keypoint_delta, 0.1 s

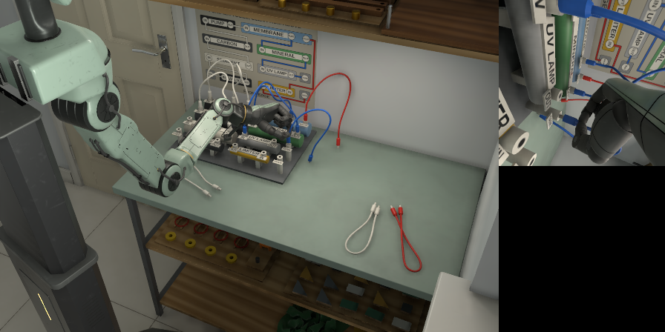R 96 1122 1478, 81 43 -40, 44 2 90, 0, tips 23 46 130, 25 62 131, 8 54 75, -13 52 67. Base. Camera 1249, -3 65 76, 100 4 0

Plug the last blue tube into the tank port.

R500507500500500500500500500t503526482i505477483m500500499r500500500 B500500500
